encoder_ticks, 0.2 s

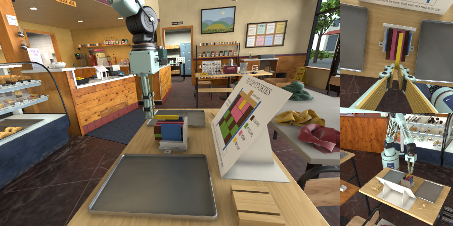R joints -23 29 107 -1 46 57, 679 275 143, -2 -2 -100, -56 -83 2, 12. Torso joints 58. Base. Camera 489 -356 367, 38 86 -33, 90 -42 -5
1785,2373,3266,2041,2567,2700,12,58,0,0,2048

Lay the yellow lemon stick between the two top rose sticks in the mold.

1784,2385,3276,2048,2531,2696,10,58,0,0,2048
